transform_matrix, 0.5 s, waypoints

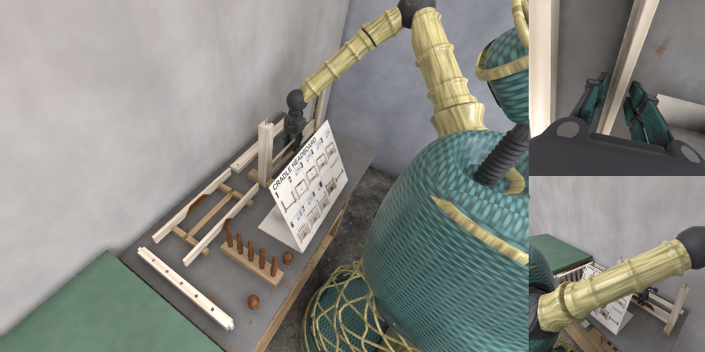R 674 -263 69, 1 -1 -100, -100 -7 0, 36. Base. Camera 163 590 919, 42 -53 -74, -78 -63 2
matrix: 0.071 -0.997 0.005 0.674 -0.997 -0.071 -0.010 -0.263 0.011 -0.004 -1.000 0.069; gripper: 0.036
base: 0.000 0.000 0.000

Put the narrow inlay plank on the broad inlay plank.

matrix: 0.068 -0.998 0.002 0.687 -0.998 -0.068 -0.007 -0.245 0.007 -0.001 -1.000 0.115
